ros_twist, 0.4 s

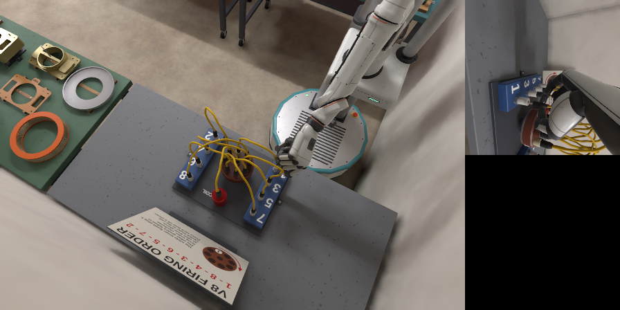R 632 -147 129, 34 -65 -68, 88 47 0, 0, tips 25 51 153, 29 82 157, 9 64 89, -14 61 80, -31 59 72. Base. Camera 1030 -115 1129, -32 -17 -93, -46 89 -1

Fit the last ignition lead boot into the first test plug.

twist: {linear: {x: 0.035, y: -0.013, z: -0.031}, angular: {x: 0.00, y: 0.00, z: 0.00}}
gripper: {position: 0.000}
thumb: {thumb_x: 0.000, thumb_y: 0.000, thumb_z: 0.000}
index: {index_x: 0.000, index_y: 0.000, index_z: 0.000}
middle: {middle_x: 0.000, middle_y: 0.000, middle_z: 0.000}
ring: {ring_x: 0.000, ring_y: 0.000, ring_z: 0.000}
little: {little_x: 0.000, little_y: 0.000, little_z: 0.000}
cmd_vel: {linear: {x: 0.000, y: 0.000}, angular: {z: 0.000}}
